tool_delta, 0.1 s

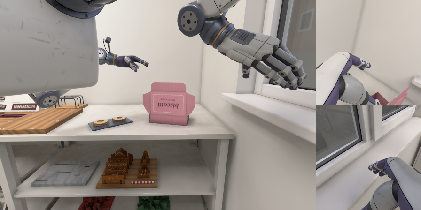R 265 20 371, 60 75 28, 42 0 -91, 96, tips 15 -12 123, 21 106 124, 4 106 125, -13 107 122, -28 104 102. L -93 -6 863, 80 51 -33, -52 29 -81, 88, tips 15 5 125, 23 -96 127, 6 -101 126, -10 -40 66, -21 -39 60. Base. Camera 305, 0 24 97, 100 1 0

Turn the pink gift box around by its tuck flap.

R500500500 L508500513485495528496t500499500i500496498m500504500r500500500l500500501 B500500500
